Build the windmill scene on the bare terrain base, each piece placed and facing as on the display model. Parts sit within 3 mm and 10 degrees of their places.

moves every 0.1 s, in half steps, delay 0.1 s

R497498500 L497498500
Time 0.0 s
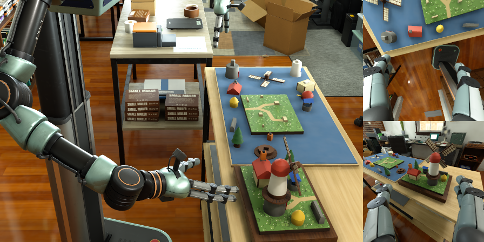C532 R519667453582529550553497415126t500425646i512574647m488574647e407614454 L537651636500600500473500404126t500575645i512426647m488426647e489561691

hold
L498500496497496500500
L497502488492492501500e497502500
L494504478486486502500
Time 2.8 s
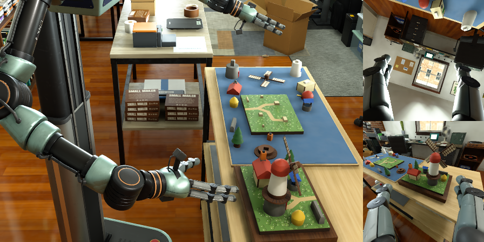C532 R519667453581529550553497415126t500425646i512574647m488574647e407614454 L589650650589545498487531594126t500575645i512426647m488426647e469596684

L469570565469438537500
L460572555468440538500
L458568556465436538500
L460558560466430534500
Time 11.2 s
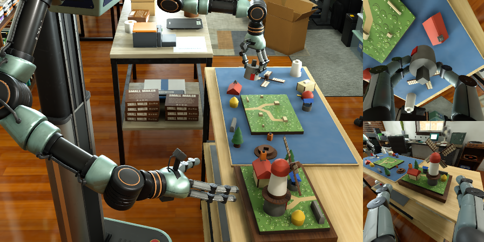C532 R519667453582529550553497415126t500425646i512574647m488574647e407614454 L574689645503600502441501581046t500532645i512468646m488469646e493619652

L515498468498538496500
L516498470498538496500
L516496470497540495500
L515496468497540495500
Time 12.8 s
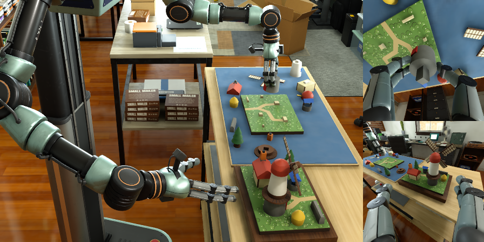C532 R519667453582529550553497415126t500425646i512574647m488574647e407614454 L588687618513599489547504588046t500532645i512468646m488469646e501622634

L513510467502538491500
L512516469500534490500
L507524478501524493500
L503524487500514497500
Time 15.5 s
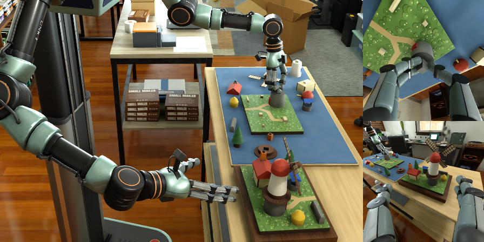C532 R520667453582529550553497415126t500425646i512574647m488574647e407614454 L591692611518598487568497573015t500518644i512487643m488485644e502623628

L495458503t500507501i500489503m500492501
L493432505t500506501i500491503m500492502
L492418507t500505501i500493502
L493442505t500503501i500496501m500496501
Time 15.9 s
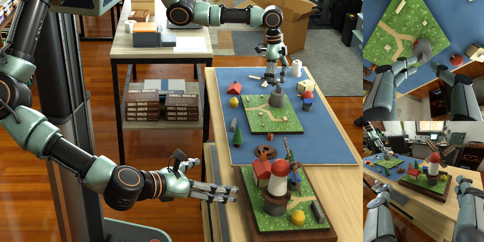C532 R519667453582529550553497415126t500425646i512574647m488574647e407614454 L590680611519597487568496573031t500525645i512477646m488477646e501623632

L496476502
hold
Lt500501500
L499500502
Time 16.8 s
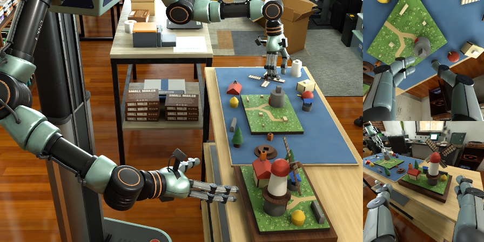C532 R519667453582529550553497415126t500425646i512574647m488574647e407614454 L590677612518597487568497573035t500527645i512475646m488475646e501623633

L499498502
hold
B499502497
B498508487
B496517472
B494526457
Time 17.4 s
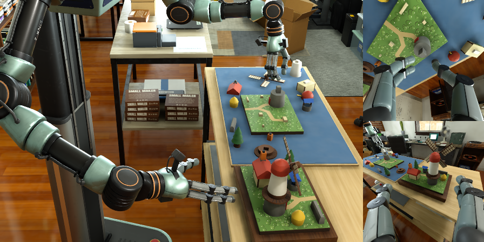C532 R517668452583529548551497414126t500425646i512574647m488574647e403614458 L591677609518598487570496572035t500527645i512475646m488475646e503623634

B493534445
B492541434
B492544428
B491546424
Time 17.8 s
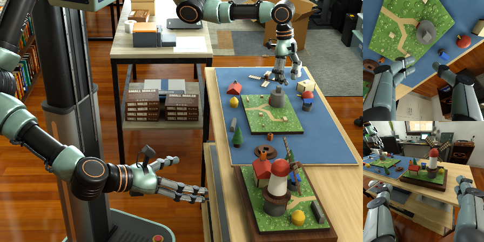C532 R496667456590529531534497406126t500425646i512574647m488574647e387614481 L599677596515597484582497557035t500527645i512475646m488475646e517623636

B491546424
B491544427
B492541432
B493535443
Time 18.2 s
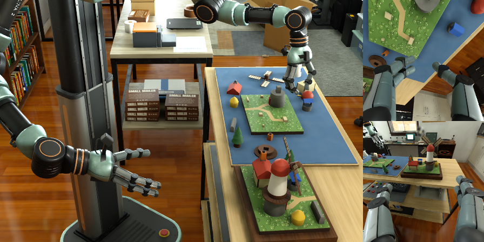C532 R477667462595529514516497401126t500425646i512574647m488574647e373614510 L604677580512597481591497541035t500527645i512475646m488475646e532623634

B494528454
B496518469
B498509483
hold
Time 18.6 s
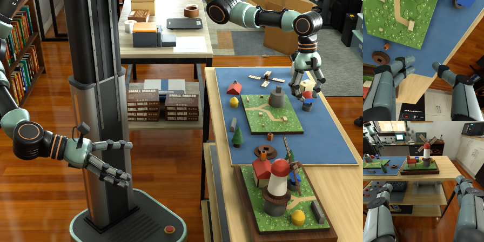C532 R465667468596529502503497400126t500425646i512574647m488574647e369614525 L606678570509597480596497529035t500527645i512475646m488475646e539623632

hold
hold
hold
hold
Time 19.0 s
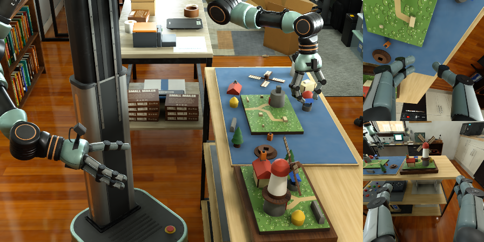C532 R464668467596529502503497400126t500425646i512574647m488574647e368614525 L605677569510598480596497529035t500527645i512475646m488475646e539623633

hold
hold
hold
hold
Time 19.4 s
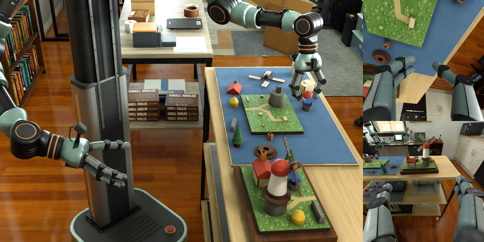C532 R465667468596529502503497400126t500425646i512574647m488574647e368614525 L606677570510597480596497529035t500527645i512475646m488475646e539623633

L488500503500504500500t500499500
L478504506500508497500t500496499i500502500m500503499
L455512508502514491500t500497500m500503500
L437518509502518484500t500497500
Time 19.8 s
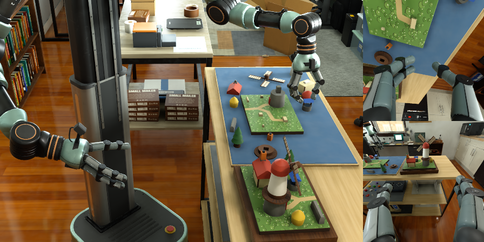C532 R465667467596529502503497400126t500425646i512574647m488574647e368614525 L603678570510597480597495526032t500525645i512476646m488476646e535625635

L419526513503518477500t500493498i500505499m500506499
L409528513503518474500t500499500i500501500m500501500
L406528513503518477500t500502501i500500501m500499501
L407528511502520484500
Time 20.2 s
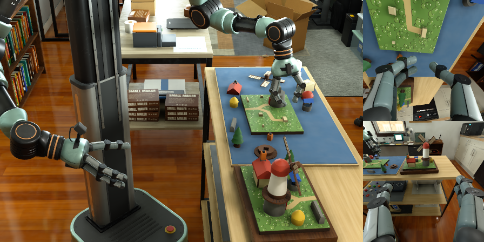C532 R465667468596529502503497400126t500425646i512574647m488574647e368614525 L584684572524595479597477511026t500522645i512478646m488479646e515632642

L409530513502520497500
L411532514501522508500
L413532513500524520500
L413532513499524527500
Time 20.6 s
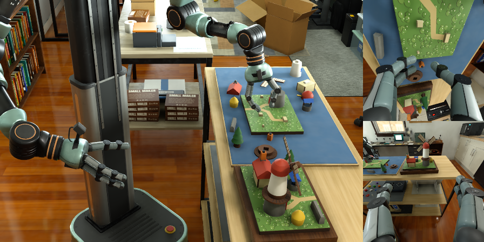C532 R465667467596529502503497400126t500425646i512574647m488574647e369614525 L567690574520595477598479497029t500524646i512477647m488478647e500633646

L416532513499524530500
L422532512499524527500
L441526510498520519500
L464520507497514510500
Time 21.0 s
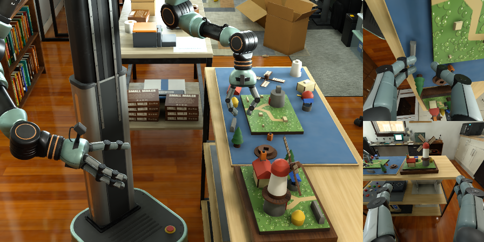C532 R465667467596529502503497400126t500425646i512574647m488574647e369614525 L550697576498597475598497480029t500524646i512478647m488478647e497633649

L485510503
L496502502
hold
hold
L500518500
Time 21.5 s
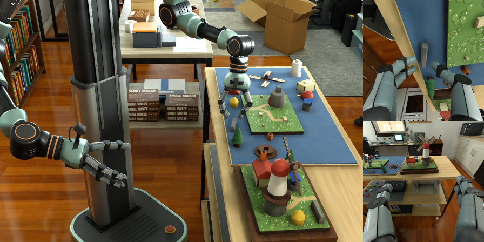C532 R465667467596529502503497400126t500425646i512574647m488574647e368614525 L547699577494597475597500476029t500524646i512478647m488478647e496633649

L498536499
L498538499
L500530500
L502516501
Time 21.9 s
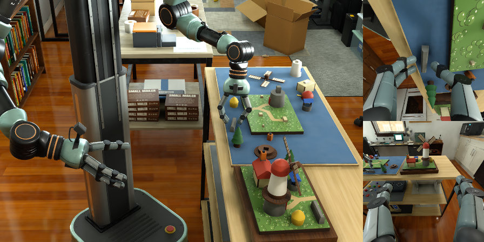C532 R465667467596529502503497400126t500425646i512574647m488574647e368614525 L547705576494597475597500476029t500524646i512478647m488478647e496633647

hold
L500500503
hold
Lt500496500i500505500m500505500
Lt500495500m500506500
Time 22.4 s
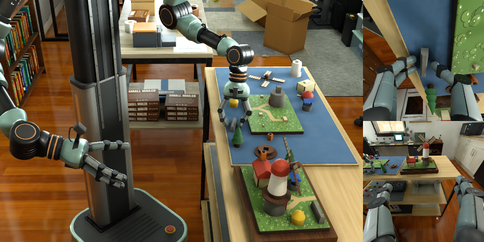C532 R465667467596529502503497400126t500425646i512574647m488574647e368614525 L547707576494597475597500476028t500523646i512478647m488479647e496633647

Lt500495500i500506500m500506500
Lt500495500i500506500m500506500
Lt500495500i500506500m500506500
Lt500495500i500507499m500506499
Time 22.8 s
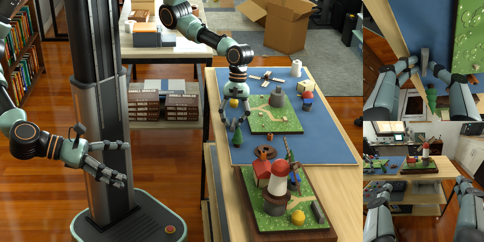C532 R464667467596529502503497400126t500425646i512574647m488574647e368614525 L547707576494597475597500476014t500516646i512481648m488487647e496633647

Lt500495500i500508499m500506499
Lt500499500i500507499m500501500
Lt500498499i500502499m500502499
Lt500494497i500505498m500506498
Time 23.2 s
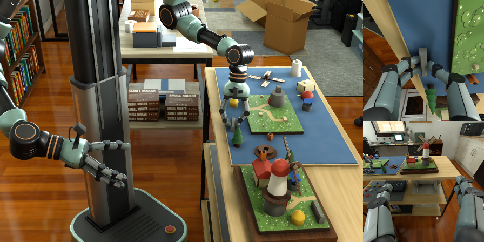C532 R465667467596529502503497400126t500425646i512574647m488574647e368614525 L547707576494597475597500476011t500515646i512485647m488488647e496633647

Lt500488495i500508497m500509496
Lt500486494i500510496m500511495
L499498502
L499490502t500488495i500510496
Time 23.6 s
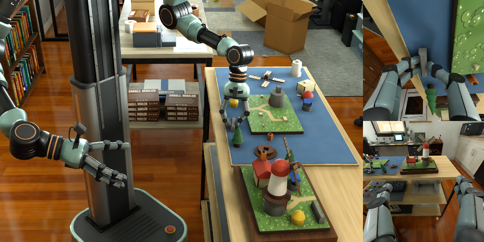C532 R465667467596529502503497400126t500425646i512574647m488574647e368614525 L547707576494597475597500476009t500513645i512486646m488488647e496633647

L501480506m500511496
L507468521500498500500
L515462540501496498500
L523464561500490490500
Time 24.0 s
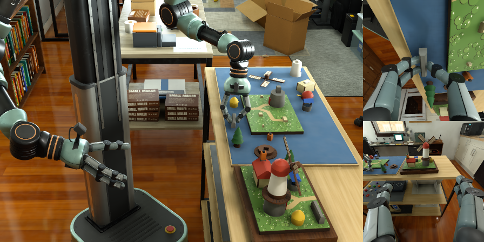C532 R465667467596529502503497400126t500425646i512574647m488574647e368614525 L549700581496597475598498479009t500513645i512486646m488488647e497633652

L530472579502484481500
L532480586503482480500
L533484587504482482500
L536488587503484492500
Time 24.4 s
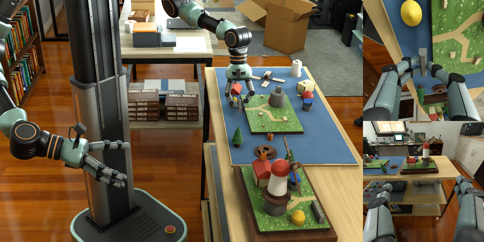C532 R465667468596529502503497400126t500425646i512574647m488574647e368614525 L556696599511597478599486491009t500513645i512486646m488488647e499627670

L535494586499486504500
L537500585495488516500
L535506578493488522500
L527512559494490518500
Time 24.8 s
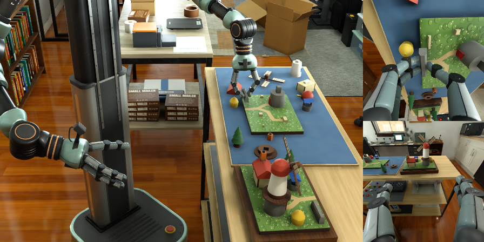C532 R465667468596529502503497400126t500425646i512574647m488574647e368614525 L564697615503597476600497500009t500513645i512486646m488488647e516613687

L513516533495492509500
L503510512
L498502503500498500500
hold
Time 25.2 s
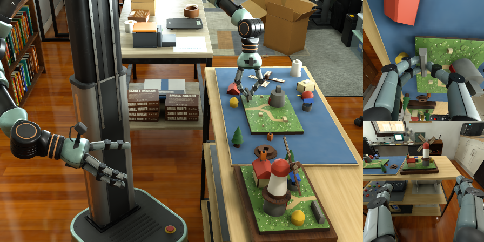C532 R465667468596529502503497400126t500425646i512574647m488574647e368614525 L565699617501597474600500503009t500513645i512486646m488488647e519610689

hold
hold
hold
hold
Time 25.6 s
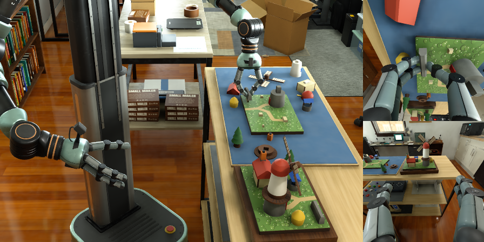C532 R465667468596529502503497400126t500425646i512574647m488574647e368614525 L564699617501597474600500503009t500513645i512486646m488488647e518610689

L498500499
hold
hold
L499498502
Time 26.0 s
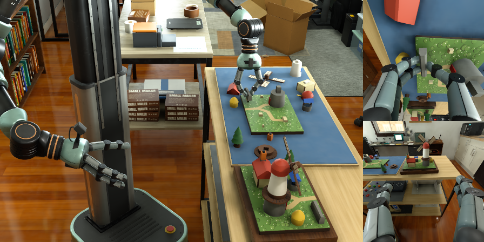C532 R465667468596529502503497400126t500425646i512574647m488574647e368614525 L564699617501597474600500503009t500513645i512486646m488488647e518611689

hold
L499500502499506502500
L500504503496514502500
L503506502496516502500
L503506502
L499504502
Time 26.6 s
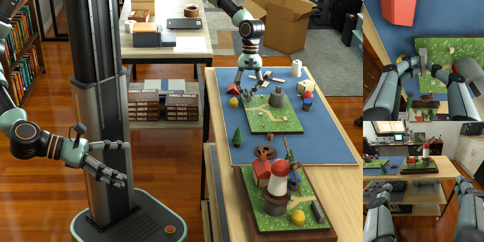C532 R465667468596529502503497400126t500425646i512574647m488574647e368614525 L565700617498596472600501495009t500513645i512486646m488488647e519611688

L498506503
L498508503
L499508502
L500508500
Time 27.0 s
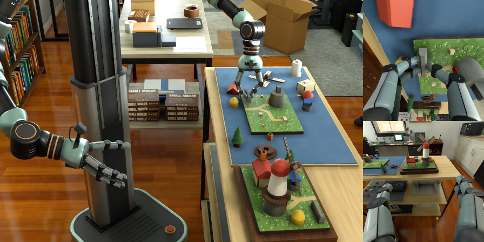C532 R465667468596529502503497400126t500425646i512574647m488574647e368614525 L565702618498596472600501494009t500513645i512486646m488488647e518612688

L500508500
L499506502
hold
hold
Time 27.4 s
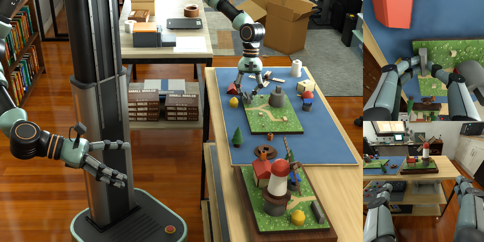C532 R465667468596529502503497400126t500425646i512574647m488574647e368614525 L565703617498596473600501494009t500513645i512486646m488488647e518613687

hold
Lt500494498i500505499m500506498
Lt500499500i500501500m500501500
Lt500501500i500499500m500499500
Lt500503500i500497500m500497500
Lt500504499i500496499m500496499
Lt500508500i500492500m500491500
Lt500513500i500488500m500486500
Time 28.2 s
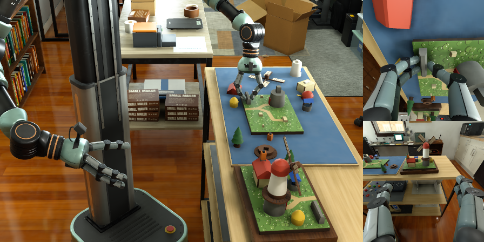C532 R465667468596529502503497400126t500425646i512574647m488574647e368614525 L565703618498596473600501494017t500517645i512482646m488485647e518613687

Li500491500
hold
hold
hold
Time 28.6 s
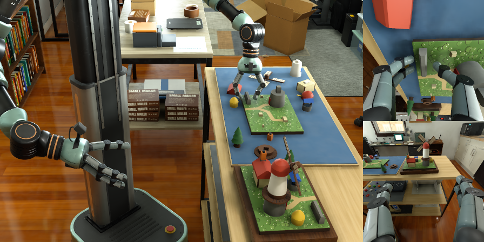C532 R465667468596529502503497400126t500425646i512574647m488574647e368614525 L565703618498596473600501494040t500529646i512472646m488472647e518613687

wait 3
L500494503
L502482504
L498470503500496500500
L488460503502488501500
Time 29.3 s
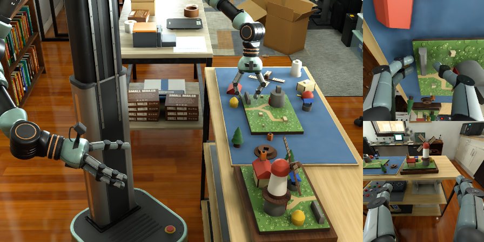C532 R465667468596529502503497400126t500425646i512574647m488574647e368614525 L565701618498596473600501495040t500529646i512472646m488472647e519610689

L474462500505478504500
L464474494506468505500
L462488490506464505500
L465494490506462502500
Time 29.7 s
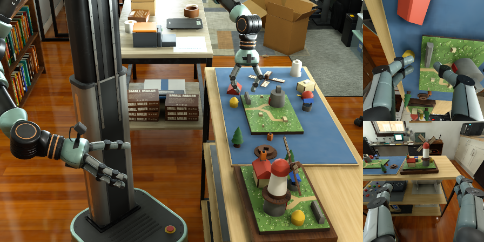C532 R465667468596529502503497400126t500425646i512574647m488574647e368614525 L559695617501597476599503516040t500529646i512472646m488472647e517608692

L470496489504460501500
L473496492504458501500
L478496493503460500500
L481496492504460498500
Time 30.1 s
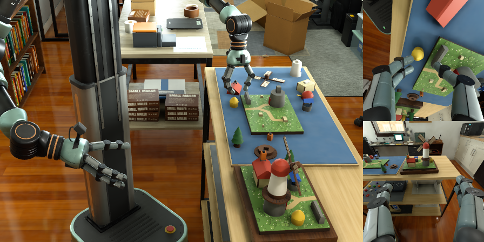C532 R465667468596529502503497400126t500425646i512574647m488574647e368614525 L553694615507598480590503544040t500529646i512472646m488472647e508612690

L485496493502460497500
L487496495502462497500
L490500497501468498500
L492504497501478498500
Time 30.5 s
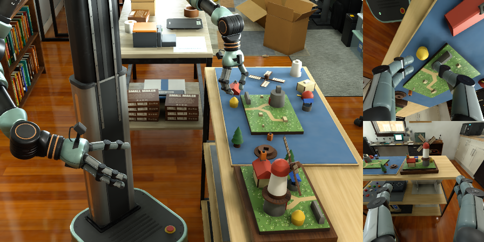C532 R465667468596529502503497400126t500425646i512574647m488574647e368614525 L551694614513598484577500564040t500529646i512472646m488472647e500616687

L498506499500488497500
hold
L499500502
hold
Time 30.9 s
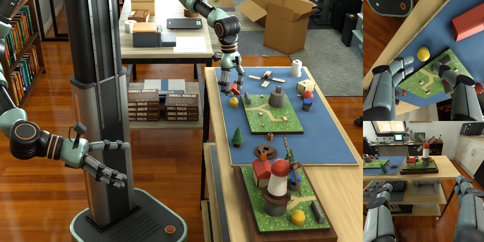C532 R465667468596529502503497400126t500425646i512574647m488574647e368614525 L550695613515598485571500570040t500529646i512472646m488472647e498617685

hold
L500512500
L502526501
L503542500
L503550500
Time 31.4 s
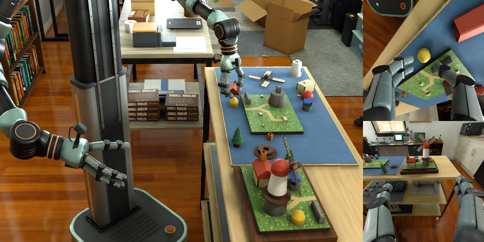C532 R465667468596529502503497400126t500425646i512574647m488574647e368614525 L551700613515598485572500570040t500529646i512472646m488472647e496619683

L501544498
L501526498
L500512503
hold
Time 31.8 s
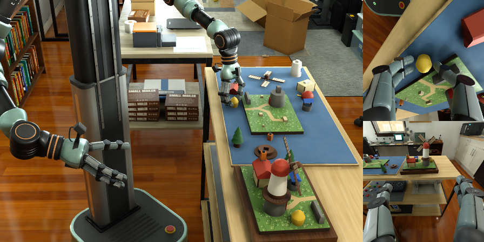C532 R465667467596529502503497400126t500425646i512574647m488574647e368614525 L551706613515598485572500570040t500529646i512472646m488472647e495622679

hold
hold
L500498500t500496500i500504500m500505500
Lt500495500i500505500m500506500
Lt500495500m500506500
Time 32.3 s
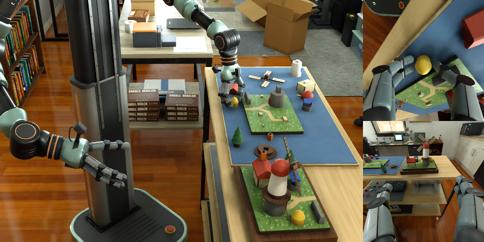C532 R465667468596529502503497400126t500425646i512574647m488574647e368614525 L551706613515598485572500570034t500526645i512475646m488475647e495622679

Lt500495500i500505500m500506500
Lt500495500i500505500m500506500
Lt500499500m500503500
Lt500498499i500501500m500502499
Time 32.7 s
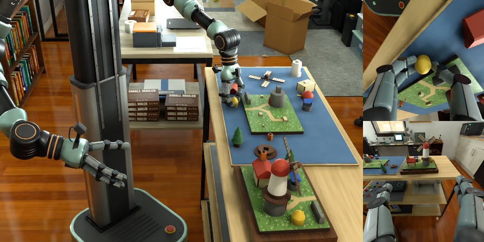C532 R465667468596529502503497400126t500425646i512574647m488574647e368614525 L551706613515598485572500570027t500523646i512479647m488479647e495622679

Lt500493498i500503499m500506498
Lt500488496i500507498m500509497
Lt500486495i500509497m500511496
L499498502i500509497
